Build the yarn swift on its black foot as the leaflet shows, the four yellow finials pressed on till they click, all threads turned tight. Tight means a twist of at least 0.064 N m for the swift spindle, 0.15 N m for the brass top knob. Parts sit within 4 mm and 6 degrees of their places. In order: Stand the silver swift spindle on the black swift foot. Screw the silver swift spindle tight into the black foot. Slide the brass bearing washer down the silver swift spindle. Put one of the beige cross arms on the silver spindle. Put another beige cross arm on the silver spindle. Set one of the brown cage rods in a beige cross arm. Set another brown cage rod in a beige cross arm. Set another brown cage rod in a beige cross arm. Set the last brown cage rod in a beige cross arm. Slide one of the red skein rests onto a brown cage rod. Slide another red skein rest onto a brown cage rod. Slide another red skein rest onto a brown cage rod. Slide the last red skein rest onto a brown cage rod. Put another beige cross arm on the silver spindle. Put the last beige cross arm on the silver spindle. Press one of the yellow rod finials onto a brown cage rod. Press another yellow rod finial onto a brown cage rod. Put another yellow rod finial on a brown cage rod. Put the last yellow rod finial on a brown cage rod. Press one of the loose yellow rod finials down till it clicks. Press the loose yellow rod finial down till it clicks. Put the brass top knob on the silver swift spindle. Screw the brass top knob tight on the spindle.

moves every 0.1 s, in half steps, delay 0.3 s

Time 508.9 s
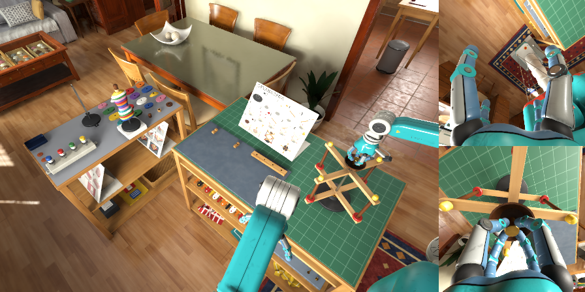C549 R643703403500600500406500535018t500485623i515500623m500517622r484500623e691637352 L529658307500600501567500574126t500573623i573500623m500427623r427500623e502626243

Rt499516491i480499488m496479488r524499485
Rt499516491i480499488m496479488r524499485
Rt499516491i479499488m496479488r524499485
R502502499t499516491i479499488m496479488r524499485
Rt499516491i480499488m496479488r524499485
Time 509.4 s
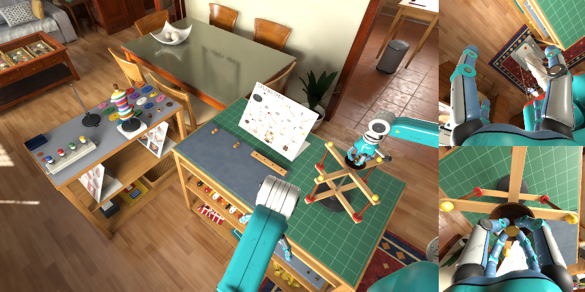C549 R642703403500600500406500535018t500485623i515500623m500517622r484500623e691637352 L529658307500600500567500574126t500573623i573500623m500427623r427500623e502626243

Rt499516491i480499488m496479488r524499485
Rt499516491i480499488m496479488r524499485
Rt499513493i483499491m498483491r520499489
Rt500505498i493500497m499493497r508500497
Rt500499500i501500500m500501500r499500500
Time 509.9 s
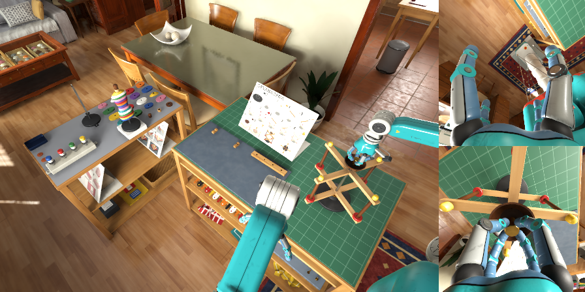C549 R642703403500600500406500535018t500485623i515500623m500517622r484500623e692636351 L529658307500600500567500574126t500573623i573500623m500427623r427500623e502626243

Rt500498500i502500500m500502500r498500500
Rt500497500i503500500m500503500r497500500
Rt500497500i503500500m500503500r497500500
hold
Rt500498500i502500500m500500499
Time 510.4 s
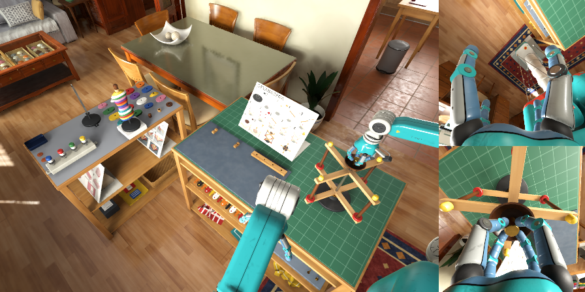C549 R643703403500600500406500535022t500483623i517500623m500519623r481500624e692636351 L529658307500600501567500574126t500573623i573500623m500427623r427500623e502626243

R499502498500496500500t500498500m500499500
R500504500500460500500i501500500m500500501
R500506500500418500500i501500500
R500504500500398500500
R499502498502394499500
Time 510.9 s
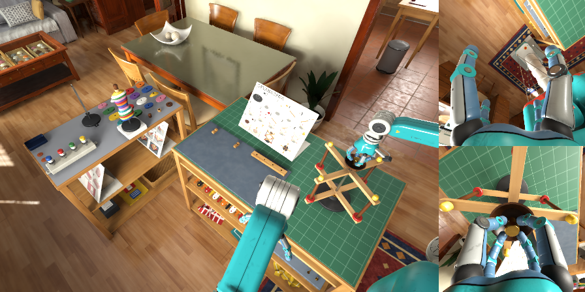C549 R642703403500600500405500531028t500479623i520500623m500521623r479500624e691637352 L529658307500600500567500574126t500573623i573500623m500427623r427500623e502626243

R501502497502394499500
R502502499500396500500
R502502499500394500500
R502502499501394497500
R502500499501394497500
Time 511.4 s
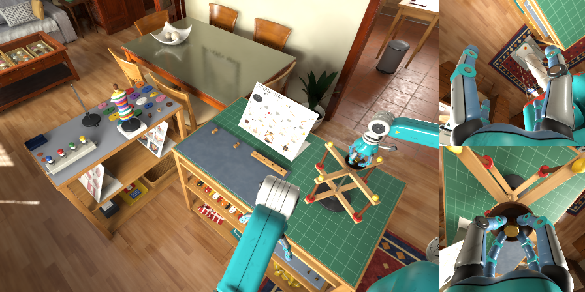C549 R642704403500600500414500448029t500479623i521500623m500521624r478500624e692637352 L529658307500600500567500574126t500573623i573500623m500427623r427500623e502626243

R499500498500394500500
R499502498500394500500
R502502499500396500500
R502502499500394500500
R502502499502394499500
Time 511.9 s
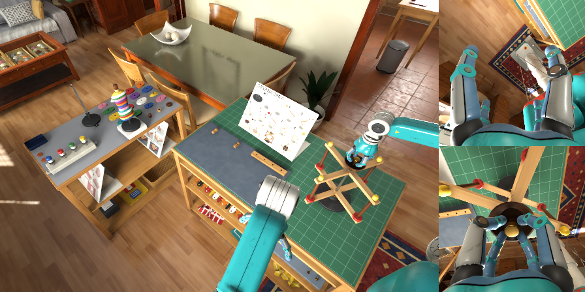C549 R642704403500600500497500400029t500479623i521500623m500521624r478500624e691637352 L529658307500600500567500574126t500573623i573500623m500427623r427500623e502626243

R502502499502394499500
R501500497500394500500
R502500499499394498500
R502502499501394497500
R500502500500394500500
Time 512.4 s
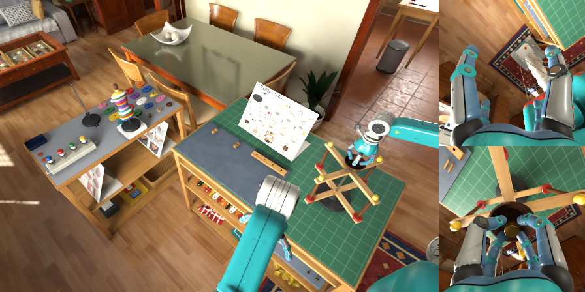C549 R642704403500600500582500443029t500479623i521500623m500521624r478500624e692637352 L529658307500600500567500574126t500573623i573500623m500427623r427500623e502626243

R501502497500396500500
R501502497500394500500
R502502499500394500500
R502502499500394500500
R502502499502394499500
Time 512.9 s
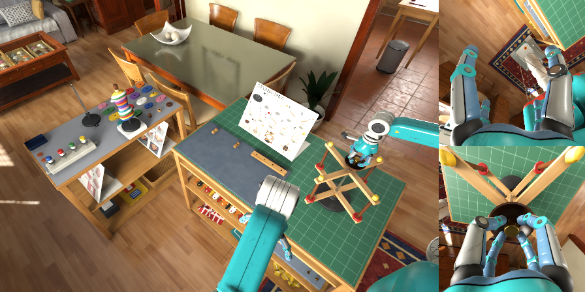C549 R642704403500600500593500538029t500479623i521500623m500521624r478500624e692637352 L529658307500600500567500574126t500573623i573500623m500427623r427500623e502626243

R500500500502394499500
R500500500499394498500
R502502499499394498500
R501502497500400500500
R501500497500434500500
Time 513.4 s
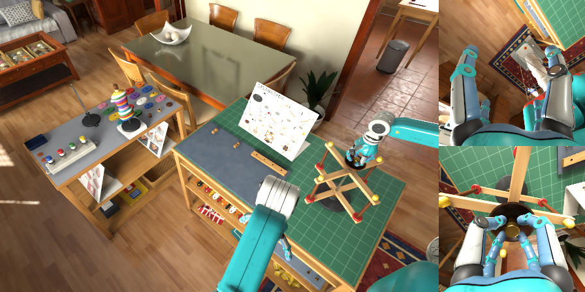C549 R642704403500600500508500600029t500479623i521500623m500521624r478500624e691637352 L529658307500600501567500574126t500573623i573500623m500427623r427500623e502626243

R502500499500474500500
R502502499
hold
hold
hold
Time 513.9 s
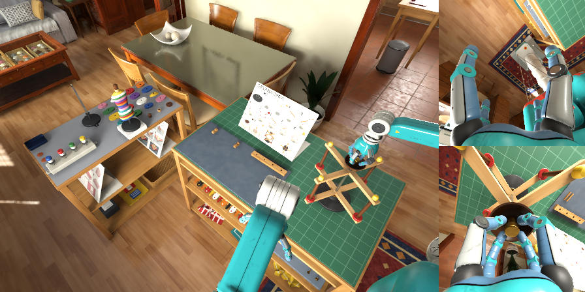C549 R642704403500600500451500587029t500479623i521500623m500521624r478500624e692637352 L529658307500600501567500574126t500573623i573500623m500427623r427500623e502626243

Rt500506500i495500500m500494500r506500500
hold
Rt500506500i495500500m500493500r506500500
Rt500501499m500498499r502500499
Rt500507497i491500496m500489495r510500495
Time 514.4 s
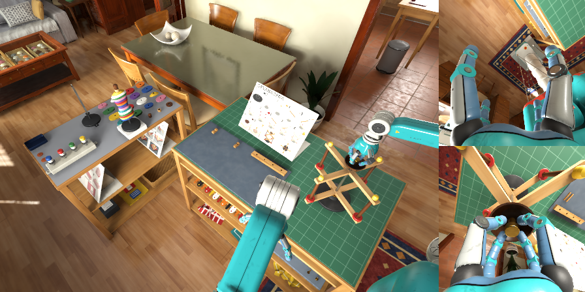C549 R642704403500600500451500587027t500480623i520500623m500520624r479500624e692637352 L529658307500600500567500574126t500573623i573500623m500427623r427500623e502626243

Rt500513493i483500491m500481489r518500490
Rt500517491i477500486m500475485r524500486
hold
R500500500500520500500t500516491
R500500500500562500500
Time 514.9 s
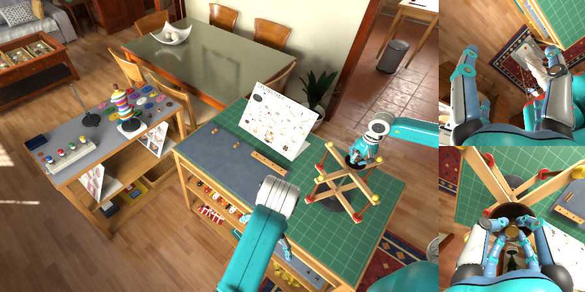C549 R642704403500600500451500587019t500484623i516500623m500517623r484500623e692637352 L529658307500600500567500574126t500573623i573500623m500427623r427500623e502626243

R502502499501594502500
R501502497501604502500
R501500497500606500500
R500502500500606500500
R500502500501608502500
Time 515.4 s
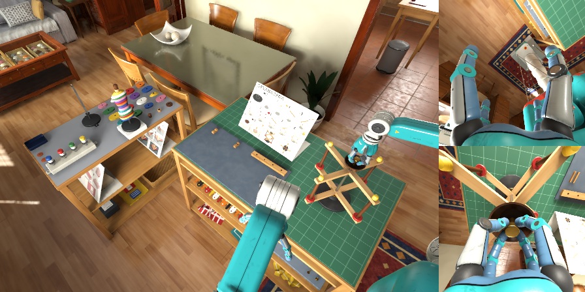C549 R642704403500600500489500599019t500484623i516500623m500516623r484500623e692637352 L529658307500600500567500574126t500573623i573500623m500427623r427500623e502626243

R502500499501608502500
R502502499498606501500
R502502499498606501500
R502502499501606502500
R502502499501606502500
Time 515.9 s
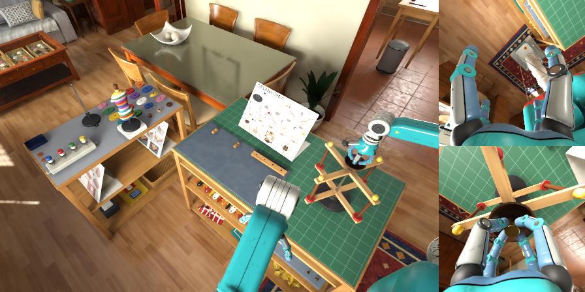C549 R642704403500600500578500563019t500484623i516500623m500516623r484500623e692637352 L529658307500600501567500574126t500573623i573500623m500427623r427500623e502626243

R501502497500606500500
R502502499500606500500
R502502499500604500500
R502502499500608500500
R501502497501608502500
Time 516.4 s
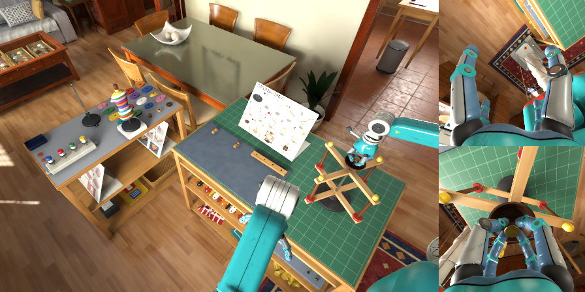C549 R642704403500600500595500468019t500484623i516500623m500516623r484500623e692637352 L529658307500600500567500574126t500573623i573500623m500427623r427500623e502626243

R501502497501606502500
R502502499500604500500
R502502499498606501500
R501502497499608503500
R501502497501606502500
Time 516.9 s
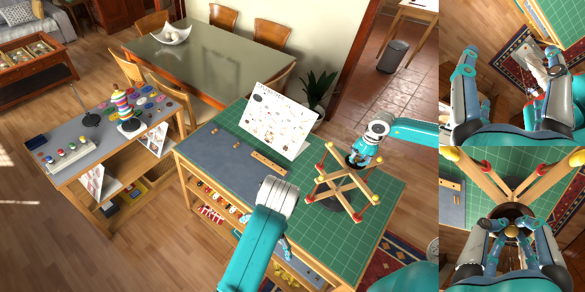C549 R642704403500600500526500403019t500484623i516500623m500516623r484500623e692637352 L529658307500600500567500574126t500573623i573500623m500427623r427500623e502626243

R501502497500606500500
R501502497500606500500
R500502500500606500500
R502502499500606500500
R501502497499606503500
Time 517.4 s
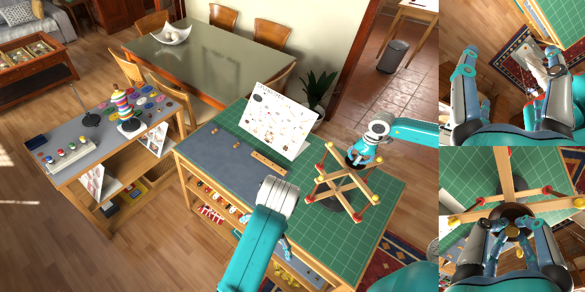C549 R642704403500600500432500426019t500484623i516500623m500516623r484500623e692637352 L529658307500600500567500574126t500573623i573500623m500427623r427500623e502626243

R501502497499606503500
R500502500500586500500
R500502500500544500500
hold
hold
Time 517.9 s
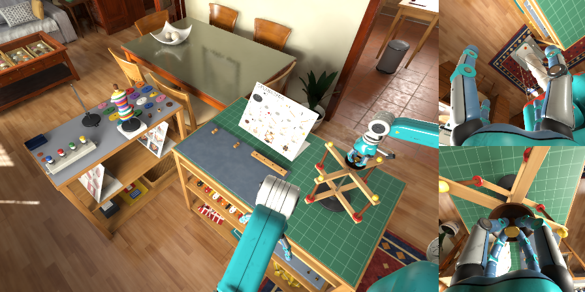C549 R642704403500600500401500517019t500484623i516500623m500516623r484500623e692637352 L529658307500600500567500574126t500573623i573500623m500427623r427500623e502626243

R501502497500500500500
hold
Rt500509496i487500494m500486494r513500494
Rt500501500i499500500m500499500r501500500
Rt500499500i501500500m500501500r499500500
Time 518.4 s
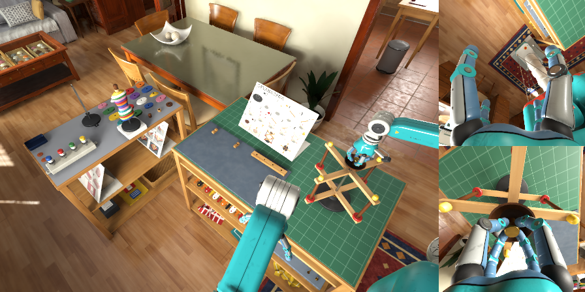C549 R642704403500600500407500536019t500484623i516500623m500516623r484500623e692637352 L529658307500600500567500574126t500573623i573500623m500427623r427500623e502626243

R500502500t500498500i502500500m500502500r498500500
Rt500497499i503500499m500503499r497500499
Rt500497499
Ri502500500
hold
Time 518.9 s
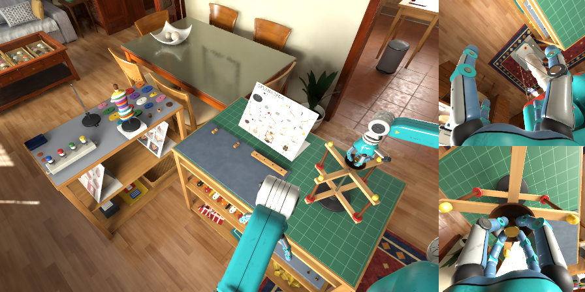C549 R642704403500600500407500536023t500482624i518500623m500519624r482500624e692637352 L529658307500600500567500574126t500573623i573500623m500427623r427500623e502626243

R502502499500480500500m500501500
R502502499500438500500
R501502497502408499500i501500500
R501500497502396499500
R502500499500394500500
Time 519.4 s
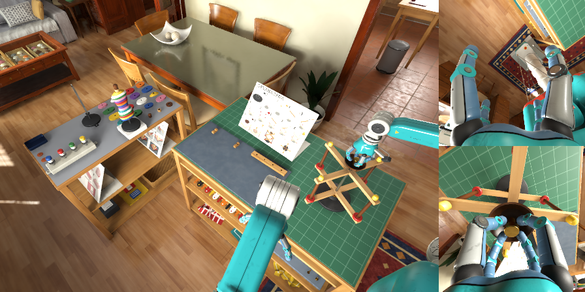C549 R642704403500600500405500530028t500479623i520500623m500521623r479500623e692638352 L529658307500600500567500574126t500573623i573500623m500427623r427500623e502626243

R502502499500394500500
R502502499502394499500
R500502500501394497500
R500502500499394498500
R502502499500394500500
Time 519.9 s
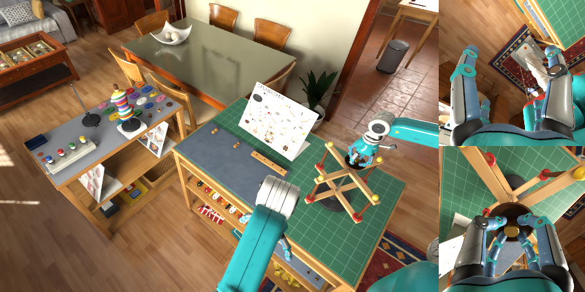C549 R642704403500600500419500441029t500479623i521500623m500521623r479500623e692637352 L529658307500600500567500574126t500573623i573500623m500427623r427500623e502626243

R502500499500394500500
R501500497502394499500
R501502497502394499500
R502502499500394500500
R502502499500394500500
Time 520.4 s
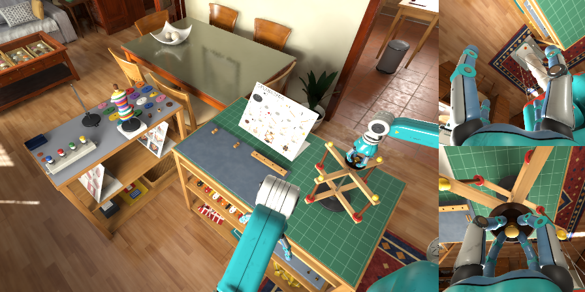C549 R642704403500600500506500400029t500479623i521500623m500521623r479500623e692638352 L529658307500600500567500574126t500573623i573500623m500427623r427500623e502626243

R502502499500394500500
R501502497501396497500
R499502498502394499500
R500500500500392500500
R502500499500394500500
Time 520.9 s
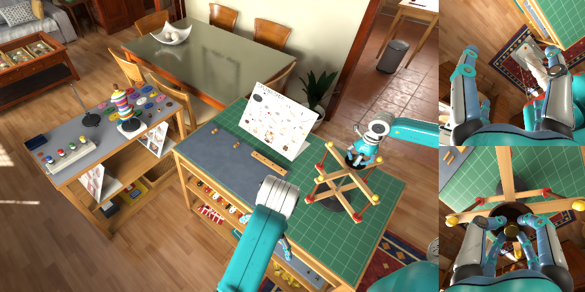C549 R642704403500600500592500460029t500479623i521500623m500521623r479500623e692637352 L529658307500600500567500574126t500573623i573500623m500427623r427500623e502626243

R502502499500396500500
R502502499501394497500
R502502499501394497500
R499502498500394500500
R501502497500394500500
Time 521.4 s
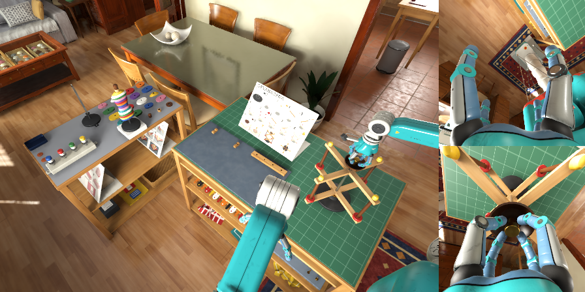C549 R642704403500600500583500555029t500479623i521500623m500521623r479500623e692637352 L529658307500600500567500574126t500573623i573500623m500427623r427500623e502626243

R502500499500396500500
R502500499499394498500
R500502500499394498500
R500502500500414500500
R502502499500456500500
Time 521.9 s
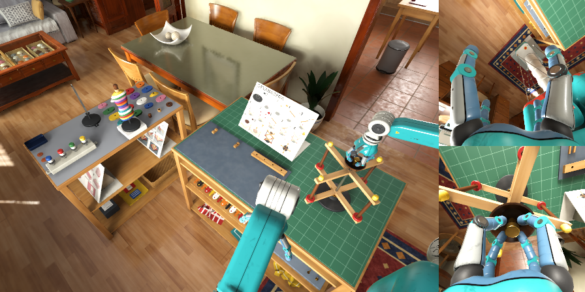C549 R642704403500600500509500600029t500479623i521500623m500521623r479500623e692637352 L529658307500600500567500574126t500573623i573500623m500427623r427500623e502626243

hold
hold
hold
hold
Rt500502500i497500500m500497500r503500500
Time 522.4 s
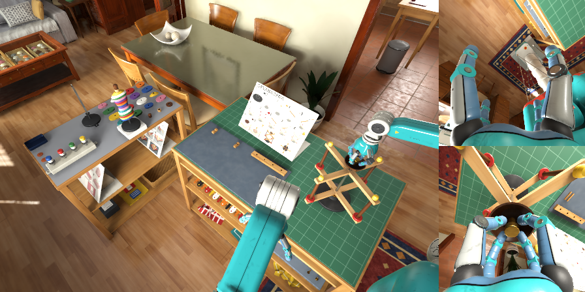C549 R642704403500600500451500587029t500479623i521500623m500521623r479500623e692638352 L529658307500600500567500574126t500573623i573500623m500427623r427500623e502626243

Rt500504500i496500500m500495500r504500500
Ri496500500m500495500r504500500
Rt500504500i495500500m500495500r505500500
Rt500499500i499500500m500498499r501500500
Rt500505497i491500496m500490495r509500496
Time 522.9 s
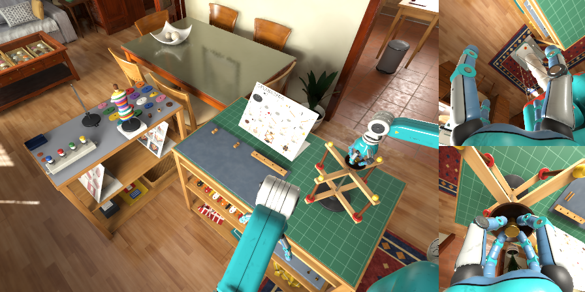C549 R642704403500600500452500587024t500482623i519500623m500519623r482500623e692638352 L529658307500600500567500574126t500573623i573500623m500427623r427500623e502626243

Rt500511494i483500491m500482490r517500490
Rt500516492i478500487m500478487r522500487
R501500497501504502500t500514493
R501500497501540502500
R501500497500580500500
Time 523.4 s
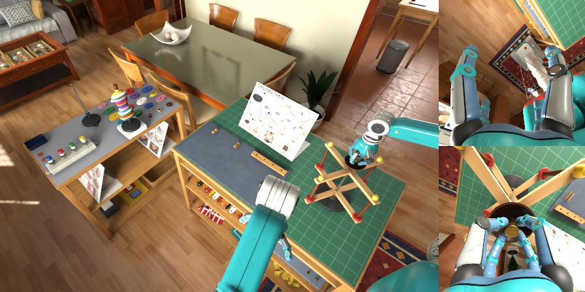C549 R642704403500600500452500588020t500483622i517500623m500516623r483500623e692638352 L529658307500600500567500574126t500573623i573500623m500427623r427500623e502626243

R499500498500600500500
R500500500500606500500
R502500499501606502500
R501500497501606502500
R501500497500608500500
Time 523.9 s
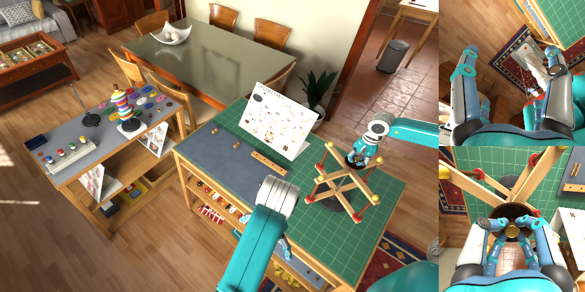C549 R642704403500600500509500600019t500484622i516500622m500516622r484500622e692638352 L529658307500600500567500574126t500573623i573500623m500427623r427500623e502626243

R500500500500606500500
R502500499501604502500
R501500497501606502500
R501500497501606502500
R500500500501606502500
